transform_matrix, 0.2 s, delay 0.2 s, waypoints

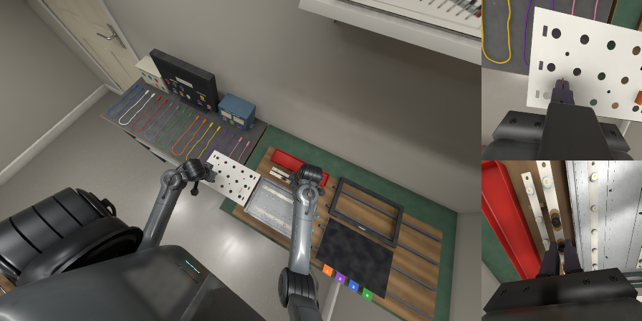R 502 -76 95, 7 1 -100, -99 -9 -7, 15. L 305 281 106, 25 3 -97, 10 -100 0, 1. Base. Camera 206 32 868, 30 21 -93, 58 -82 0
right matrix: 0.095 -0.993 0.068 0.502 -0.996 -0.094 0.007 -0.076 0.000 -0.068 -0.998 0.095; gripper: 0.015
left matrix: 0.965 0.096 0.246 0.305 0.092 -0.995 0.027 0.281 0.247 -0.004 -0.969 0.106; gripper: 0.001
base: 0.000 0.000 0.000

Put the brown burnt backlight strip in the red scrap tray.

right matrix: 0.095 -0.990 0.103 0.595 -0.995 -0.094 0.011 -0.066 -0.001 -0.103 -0.995 0.089; gripper: 0.000
left matrix: 0.965 0.099 0.245 0.305 0.096 -0.995 0.026 0.281 0.246 -0.001 -0.969 0.106; gripper: 0.000
base: 0.000 0.000 0.001
